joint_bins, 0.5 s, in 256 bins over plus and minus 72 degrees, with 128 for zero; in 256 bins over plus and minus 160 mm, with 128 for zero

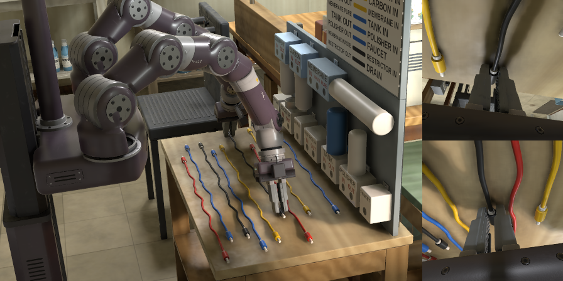R joints -26 62 29 60 -31 45 141, 473 -78 17, 0 -41 -91, 100 1 -1, 12. L joints 22 49 62 33 -43 34 103, 472 451 17, 0 41 -91, -100 0 0, 12. Torso joints 763. Base. Camera 7 -1563 903, 18 90 -40, 97 -22 -6

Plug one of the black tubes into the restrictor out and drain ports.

127 110 129 140 129 131 122 0 127 103 134 142 132 129 120 0 128 128 128 128
